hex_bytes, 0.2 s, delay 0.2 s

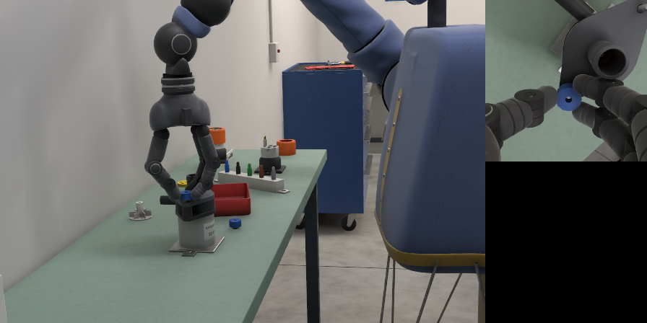R -120 307 1250, 0 100 -1, 92 0 38, 13, tips 0 -19 176, 15 16 177, -15 18 178. Base. Camera 435, -1 20 98, 100 4 0

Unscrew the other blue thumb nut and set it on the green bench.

7F78007F9800800800D3C8007BE7F880084F80280084E802800800800
